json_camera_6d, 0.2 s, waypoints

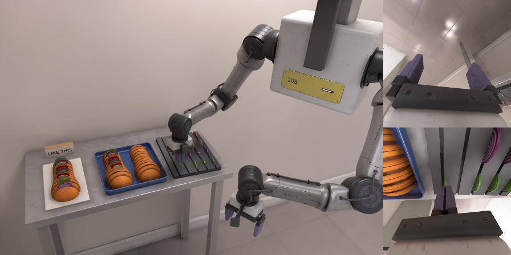R -52 133 1410, -4 86 52, 85 -24 47, 2. L 167 307 1070, -4 85 52, -78 -34 51, 94. Camera 917, 4 -85 -52
{"right": {"position": [-0.052, 0.133, 1.410], "rotation": [-0.525, -0.455, 0.720, 0.851, -0.245, 0.465], "gripper": 0.002}, "left": {"position": [0.167, 0.307, 1.070], "rotation": [-0.619, 0.389, -0.683, -0.785, -0.345, 0.515], "gripper": 0.094}}

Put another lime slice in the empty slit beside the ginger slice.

{"right": {"position": [-0.110, 0.130, 1.385], "rotation": [-0.768, -0.353, 0.535, 0.640, -0.377, 0.669], "gripper": 0.004}, "left": {"position": [0.167, 0.307, 1.069], "rotation": [-0.618, 0.389, -0.683, -0.785, -0.345, 0.514], "gripper": 0.094}}
